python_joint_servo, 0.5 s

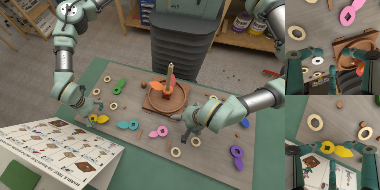R joints 90 28 -113 56 -101 83 88, 633 -277 56, 0 0 -100, -5 100 0, 64, tips 0 -40 142, 35 20 142, -35 20 142. L joints 82 33 -91 85 -109 98 -53, 511 142 86, -21 -22 -95, 32 -94 15, 53, tips 0 34 136, 29 -17 135, -30 -18 136. Torso joints 409. Base. Camera 734 94 684, -40 -25 -88, -37 92 -10
right.servo_j([1.569, 0.492, -1.979, 0.977, -1.756, 1.456, 1.544])
right.gripper.move(0.064)
right.move_thumb(0.000, -0.040, 0.142)
right.move_index(0.035, 0.020, 0.142)
right.move_middle(-0.035, 0.020, 0.142)
left.servo_j([1.431, 0.581, -1.591, 1.475, -1.896, 1.705, -0.924])
left.gripper.move(0.053)
left.move_thumb(0.000, 0.034, 0.136)
left.move_index(0.029, -0.017, 0.135)
left.move_middle(-0.030, -0.018, 0.136)
torso.move(0.409)
base.move(0.000, 0.000, 0.000)

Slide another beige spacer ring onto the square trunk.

right.servo_j([1.570, 0.493, -1.979, 0.980, -1.756, 1.456, 1.545])
left.servo_j([1.454, 0.574, -1.710, 1.308, -2.083, 1.597, -1.036])
left.move_index(0.030, -0.018, 0.135)
left.move_middle(-0.030, -0.017, 0.136)
